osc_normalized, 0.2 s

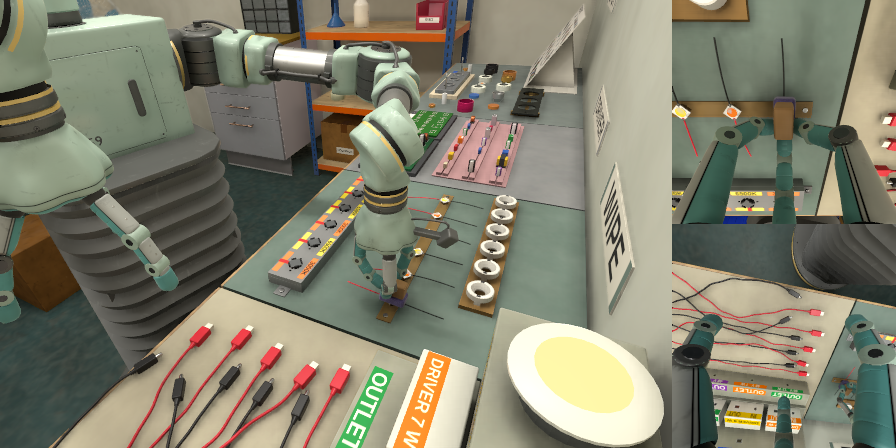R 433 -133 224, 0 0 -100, 0 100 0, 142, tips 0 -82 147, 71 41 147, -71 41 147. L 541 197 43, 0 0 -100, 76 -65 0, 10, tips 0 17 146, 14 -9 146, -5 -2 142. Base. Camera 837 -156 470, -62 55 -56, 69 72 -6

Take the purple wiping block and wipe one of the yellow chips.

[0.002, 0.000, -0.001, 0.000, 0.000, 0.000, -1.00, 0.000, 0.000, 0.000, 0.000, 0.000, 0.000, 0.000, 0.000, 0.000, -0.007, 0.028, 0.075, 0.000, 0.000, 0.000, 1.00, 0.000, 0.006, 0.004, 0.011, -0.003, 0.009, -0.012, -0.002, 0.006, 0.000, 0.000, 0.000]
